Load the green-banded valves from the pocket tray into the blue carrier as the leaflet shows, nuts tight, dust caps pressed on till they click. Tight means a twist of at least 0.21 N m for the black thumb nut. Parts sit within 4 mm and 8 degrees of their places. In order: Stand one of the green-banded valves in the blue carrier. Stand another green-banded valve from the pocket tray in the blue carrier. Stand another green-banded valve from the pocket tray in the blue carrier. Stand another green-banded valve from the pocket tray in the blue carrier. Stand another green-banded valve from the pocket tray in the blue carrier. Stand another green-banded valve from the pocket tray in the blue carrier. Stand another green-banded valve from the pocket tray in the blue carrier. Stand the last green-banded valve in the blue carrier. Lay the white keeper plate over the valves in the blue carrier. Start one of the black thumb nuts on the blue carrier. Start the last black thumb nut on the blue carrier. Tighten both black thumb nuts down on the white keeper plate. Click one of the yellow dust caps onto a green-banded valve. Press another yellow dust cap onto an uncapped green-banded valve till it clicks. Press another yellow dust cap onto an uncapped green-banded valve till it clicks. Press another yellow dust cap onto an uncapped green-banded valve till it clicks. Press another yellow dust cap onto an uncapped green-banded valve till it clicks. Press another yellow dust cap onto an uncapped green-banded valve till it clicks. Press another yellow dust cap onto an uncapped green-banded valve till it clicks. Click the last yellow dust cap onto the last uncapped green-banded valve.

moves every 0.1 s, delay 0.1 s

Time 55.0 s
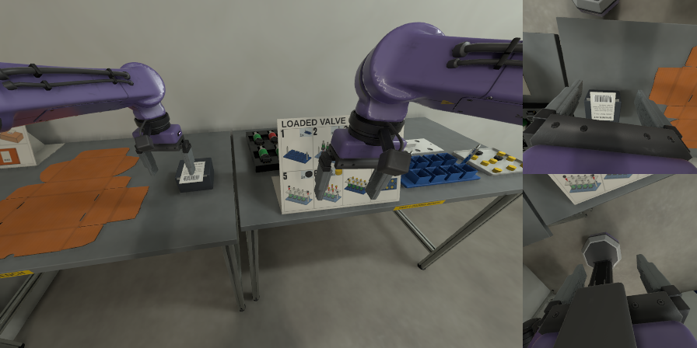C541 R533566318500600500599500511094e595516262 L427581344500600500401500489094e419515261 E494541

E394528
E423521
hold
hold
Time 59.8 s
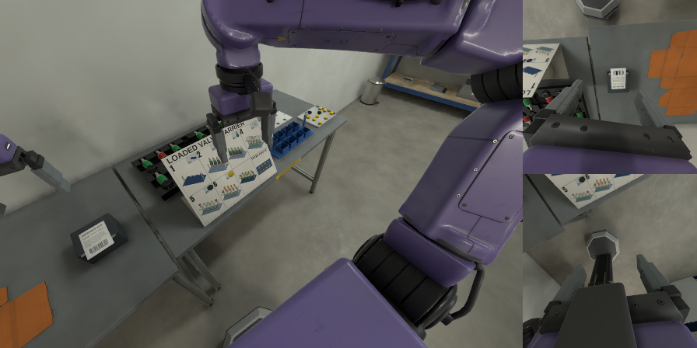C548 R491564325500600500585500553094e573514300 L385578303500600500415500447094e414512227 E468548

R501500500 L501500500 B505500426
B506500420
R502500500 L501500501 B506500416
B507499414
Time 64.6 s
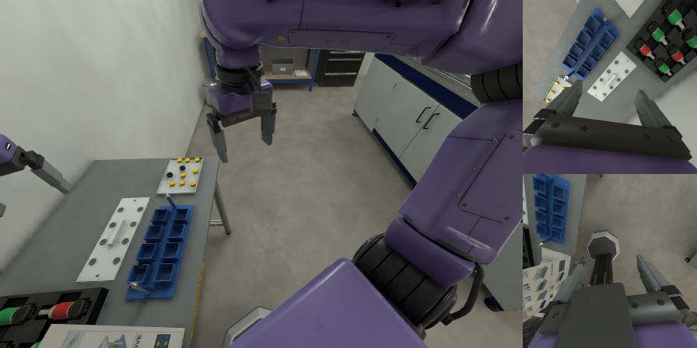C548 R491564325500600500585500553094e571514301 L385578303500600500415500447094e414512225 E468548

E511501
E535504
E569508
E604512
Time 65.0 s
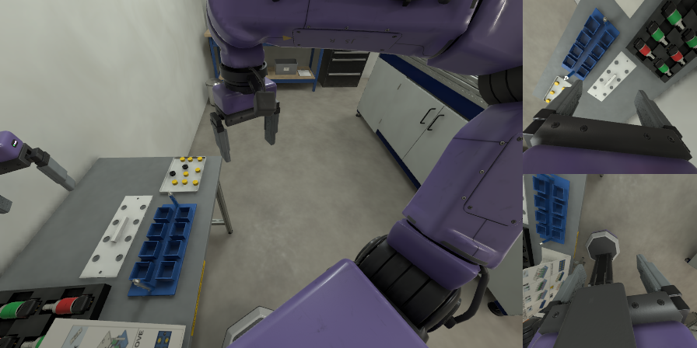C548 R497563326500600500588500547094e576514296 L390578310500600500412500453094e413512230 E472548

E632515
E650517
E657518
E652517
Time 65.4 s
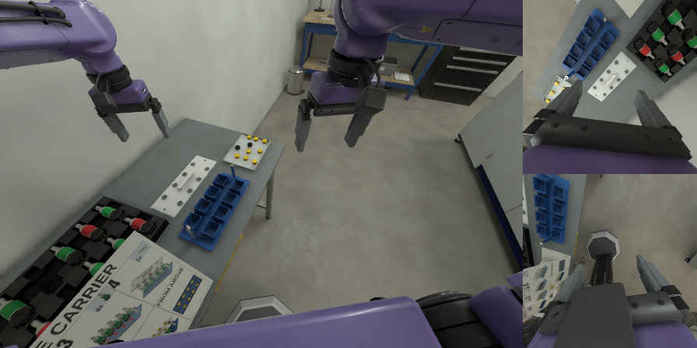C552 R545562315500600500600500497094e598513250 L444577355500600500400500503094e425511274 E502552

E634515
E606512
E569508
hold
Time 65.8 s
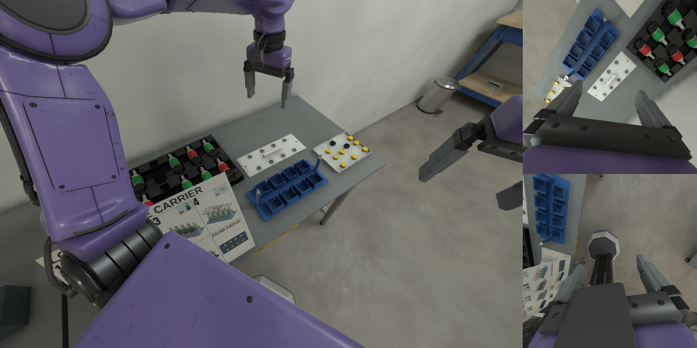C555 R581561280500600500584500446094e594511197 L516576367500600500416500554094e457510308 E533555

hold
hold
hold
hold
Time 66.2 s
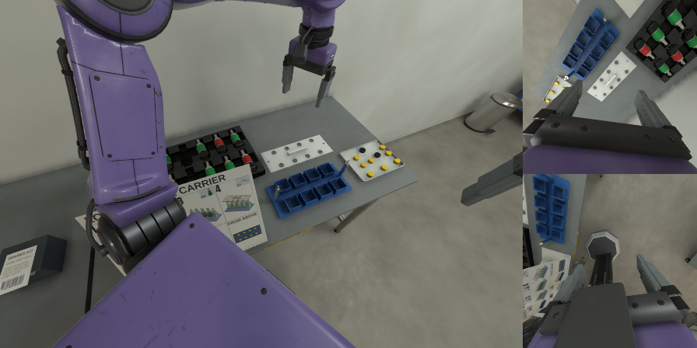C556 R585561273500600500579500439094e590511190 L527576365500600500421500561094e464510311 E538556

hold
R505499490498503499500e507506494 L488505502
R512498478497506498500e514512487 L474512504
R522497461493510496500e522521477 L453521507499501500500
R530496448491514495500e526528472 L438527508498501500500
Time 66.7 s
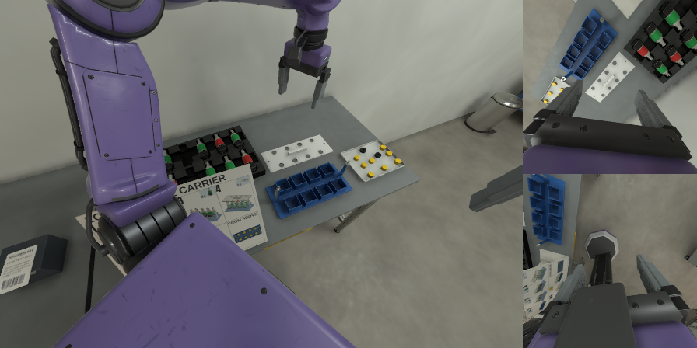C556 R588561268502600497576497435094e594514186 L521579366500600500421500562094e459509311 E538556

R539497439488518493500e528534470 L426531507497502500500
R547498436487521492500e528538470 L423532506496502499500
R557504442488521492500e526540473 L430529503495502499500
R564510451491519493500e523541476 L441525501495503500500e482496487
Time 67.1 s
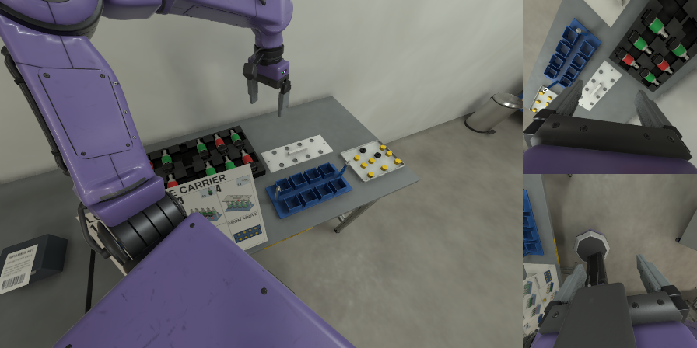C556 R602560249507598484560483422094e603526176 L498588368501600496423503563094e441511312 E538556

R570520468497515496500e524544482 L453520500496504500500e520483473
R572530483502510499500e526549489 L459515501498507500460e534479470
R572540498507504502500 L459513501499514499460e529484477
R567546510511500504500 L454515501498524498460e515492487
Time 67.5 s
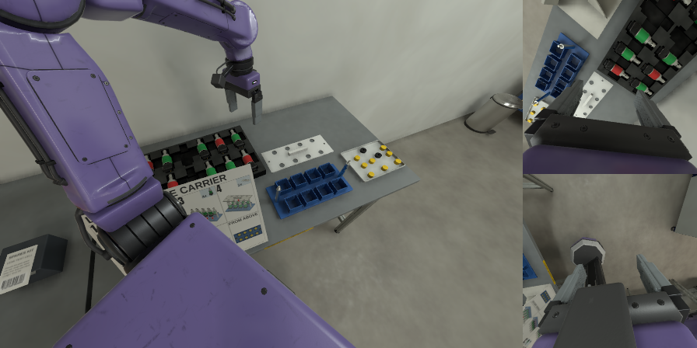C556 R624568241506598483549482414094e611541172 L483594369502600492427506569061e446506305 E538556

R558547519512497504500 L447519500497533496500e507496494
R548545522513495504500 L442521501497540495500e499500499
R537538520510495503500 L441522500497545494500e493502503
R528529514508495502500 L442522499498548493500e488504506
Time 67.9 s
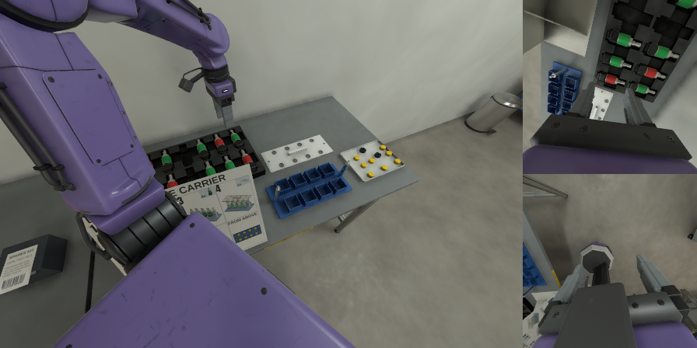C556 R641582247501600496552496415094e617555173 L465601368503599488460512591052e447505303 E538556

R517518508505497501500 L443521499499549492500e484506509
L442522500499550492500e480508511
L441523501499552491500e477511513
L439525502499553490500e474514515
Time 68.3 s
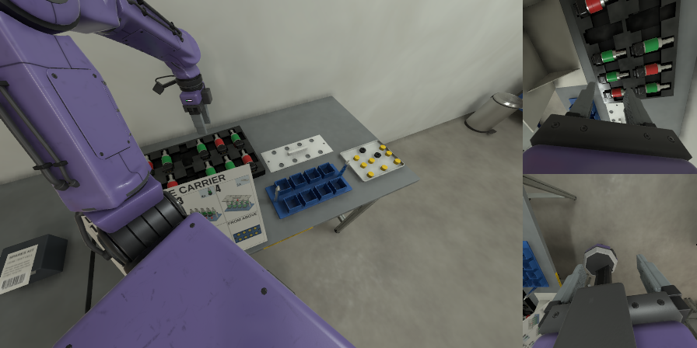C556 R645587249500600500555500416094e617557174 L447608368505599484515515598052e440508307 E538556

L437527504500554489500e470518517
L436530505500553488500e468522519
L433534507501553488500e470526523
L430538509501550488500e475532529
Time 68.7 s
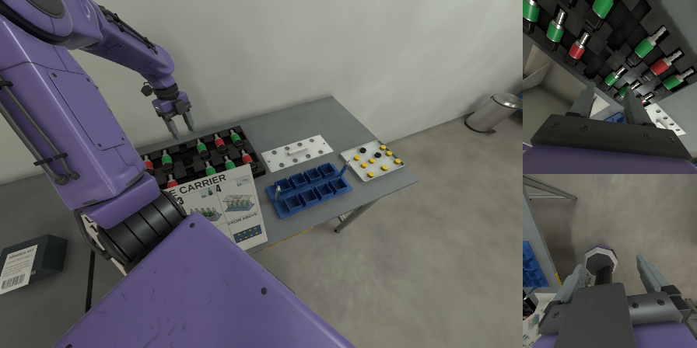C556 R645587249500600500555500416094e618557174 L427617370508598480569509572052e430514313 E538556

L429544511500539489500e482538536
R500500501 L431549513499526492500e479546537
L439555514498513495500e475554535
L449558514498505497500e471558528
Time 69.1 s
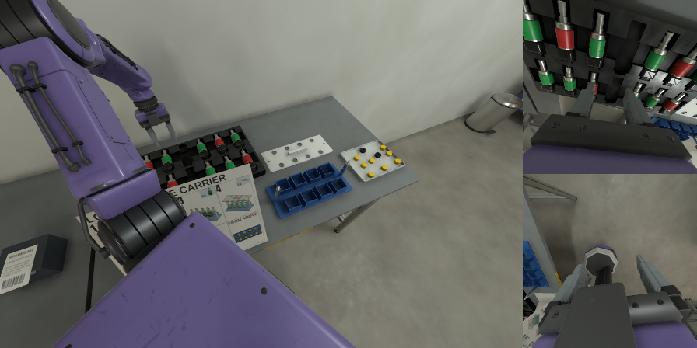C556 R645587249500600500555500416094e618557174 L405632373511596475590501543052e423528324 E538556

L465553510e476551521
L479543506499500499500e484539514
L491527503
hold
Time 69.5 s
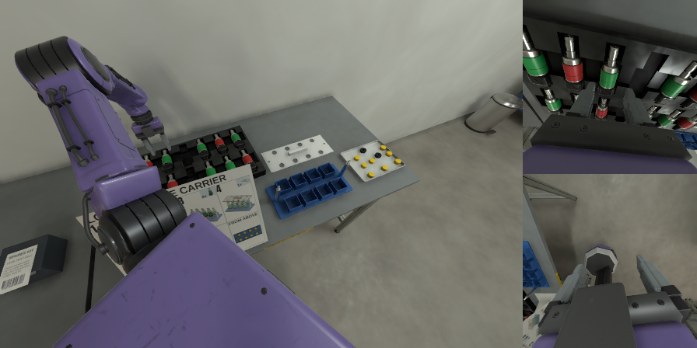C556 R645587249500600500555500416094e618557174 L396647376513595473591500542052e417543330 E538556

hold
hold
hold
hold
hold
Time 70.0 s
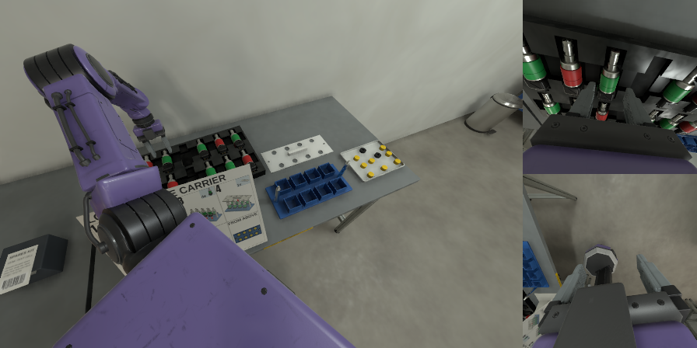C556 R645587249500600500555500416094e618557174 L396648376512596473591500542052e416544330 E538556

L500510499
L499520499501499500500
L499528498
L498528499
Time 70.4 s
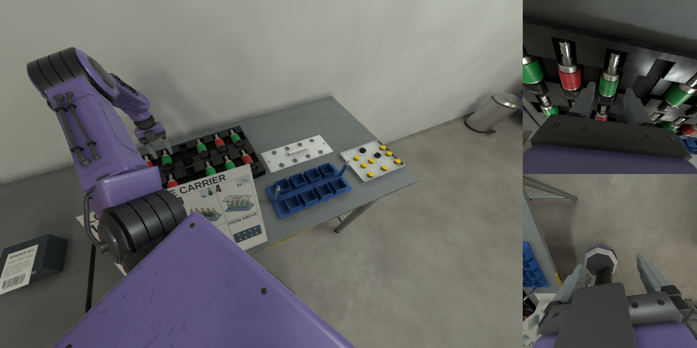C556 R645587249500600500555500416094e618557174 L395653376513596474590500543052e415547331 E538556

L499525499
L499520499
L500512500
L501506500500500500460
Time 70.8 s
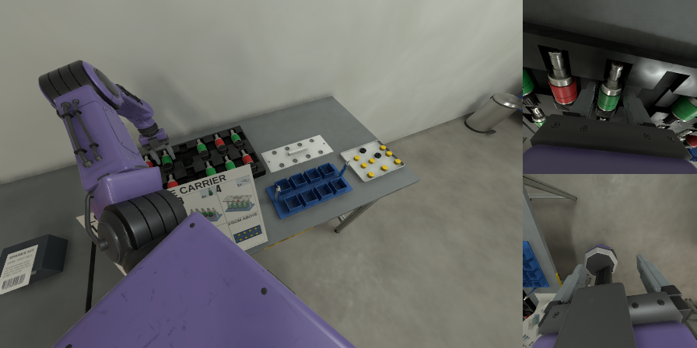C556 R645587249500600500555500416094e618557174 L395660375513596474590500543052e414552332 E538556

L500501500500500500460
L500500500500500500460
hold
L500498500
L500489500
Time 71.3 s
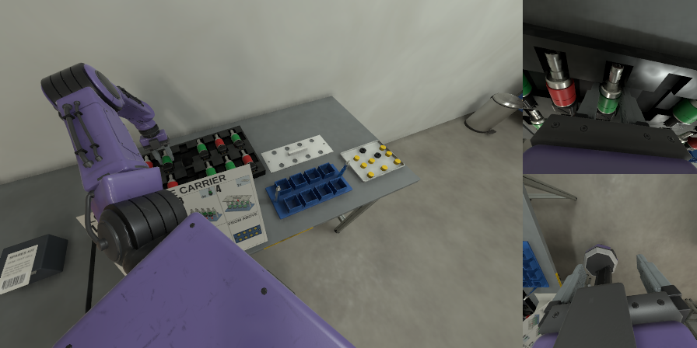C556 R645587249500600500555500416094e618557174 L395660375513596474590500543037e414552332 E538556

L501479500
L504474499498498500500
L510476496495494501500
L521480493490485503500
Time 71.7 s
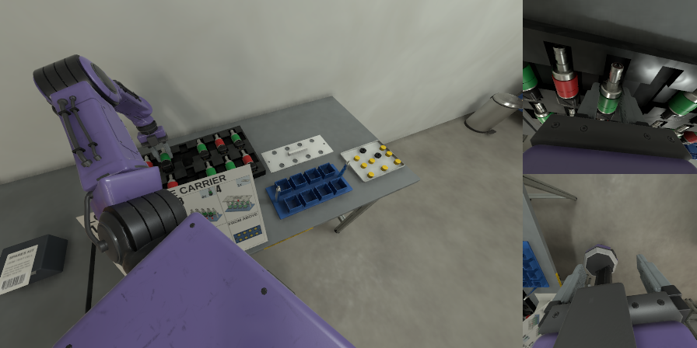C556 R645587249500600500555500416094e618557174 L396654375513595473589500545037e415547331 E538556

L531482490485475505500
L546479487480465509500
L558475484477458512500
L568470481474455516500
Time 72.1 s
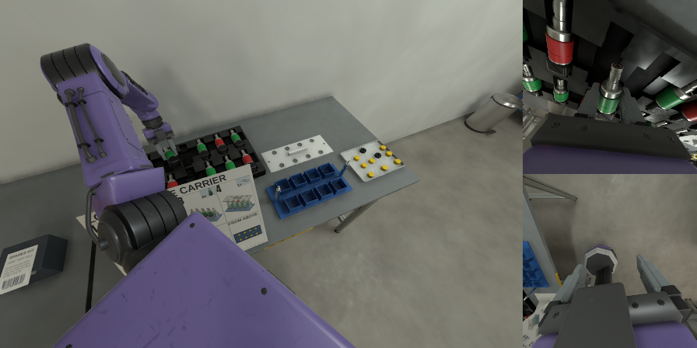C556 R645587249500600500555500416094e618557174 L409648372516591461569518570037e424543334 E538556

L574468478473455518500
L577467477472456520500e552482507
L578468477472457522500
L579469477472458523500
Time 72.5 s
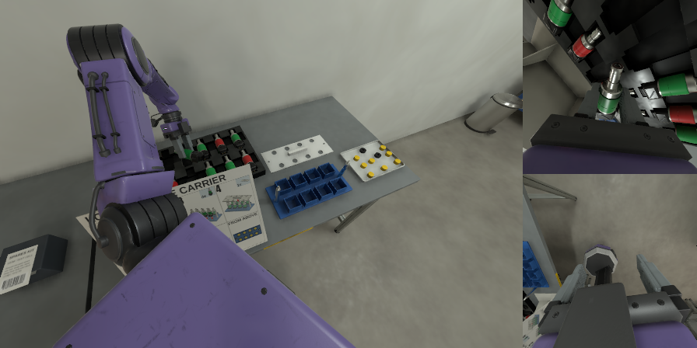C556 R645587249500600500555500416094e618557174 L432637365521581445522551583037e439536336 E538556

L579470478472460524500
L579472477472462525500
L579474477472464526500e541493496
L579477477472466527500e540496496
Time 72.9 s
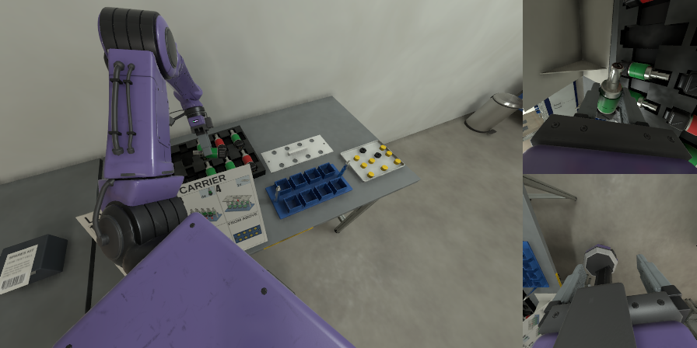C556 R645587249500600500555500416094e618557174 L457628358527569433472572563037e454532335 E538556

L579481478472468528500
L579484479472470529500
L579489479471471530500
L579493479471472532500e529511501
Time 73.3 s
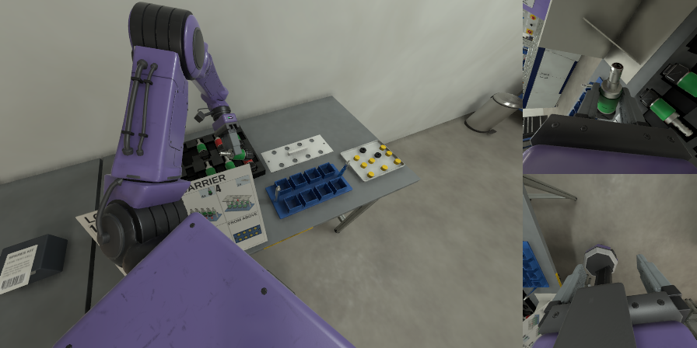C556 R645587249500600500555500416094e618557174 L482623351531557424433570524037e465532334 E538556

L579499479470474533500e529517504
L578507480470475534500e529525507
L574515481469477535500e526533510
L563523484471480533500e522540512
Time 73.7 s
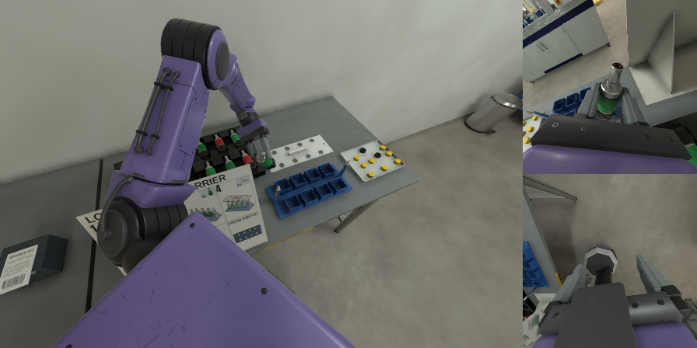C556 R645587249500600500555500416094e618557174 L507624345534542416410540484037e474539336 E538556

L550528487474483530500e518543512
L533528492480487524500
L519524495485491518500
L508516498
